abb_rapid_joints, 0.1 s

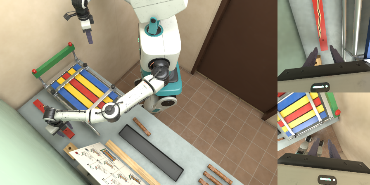R joints 117 21 -87 85 114 -104 55, 440 -71 333, 0 0 -100, 22 -98 0, 37. L joints 81 38 -82 43 83 -87 -38, 604 408 64, 0 0 -100, -68 -73 0, 54. Torso joints 333. Base. Camera 205 801 1255, -4 -47 -88, -100 5 2
T_ROB_R: MoveAbsJ [116.5,21.0,-86.7,85.3,114.3,-104.0,55.4], vmax, fine, tool0;
T_ROB_R: g_MoveTo 36.9;
T_ROB_L: MoveAbsJ [81.4,37.8,-82.0,43.3,83.4,-87.1,-37.7], vmax, fine, tool0;
T_ROB_L: g_MoveTo 53.9;
Set_torso [332.8];
Set_base [0.0,0.0,0.0];

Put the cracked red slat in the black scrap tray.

T_ROB_R: MoveAbsJ [116.4,20.9,-86.7,85.2,114.3,-104.1,55.4], vmax, fine, tool0;
T_ROB_L: MoveAbsJ [81.3,38.0,-81.9,43.7,83.4,-87.1,-37.4], vmax, fine, tool0;
